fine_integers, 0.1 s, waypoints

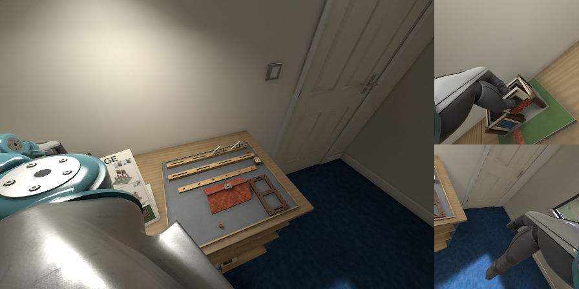R 429 -200 308, 0 0 -100, 100 0 0, 96, tips 15 -12 123, 21 106 124, 4 106 125. L -18 796 157, 2 7 -100, -42 -90 -7, 1, tips 15 -38 124, 21 -53 126, 4 -55 125. Base. Head 43 41. Camera 108 58 617, 55 51 -66, 68 -73 0
42862,-19964,30847,-22212,-22214,-1,9600,1501,-1202,12307,2122,10563,12425,403,10632,12533,-1802,79628,15660,-29994,6644,-77,119,1543,-3752,12441,2138,-5283,12619,442,-5460,12548,0,0,0,7513,7225

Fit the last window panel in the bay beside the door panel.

42800,-20008,30820,-22217,-22212,-1,9600,1500,-1198,12309,2123,10560,12426,403,10630,12534,-1790,79645,13373,-29983,6641,-56,0,1795,-5268,11882,2033,-4114,12111,456,-5046,12369,24,-12,2,7492,7223
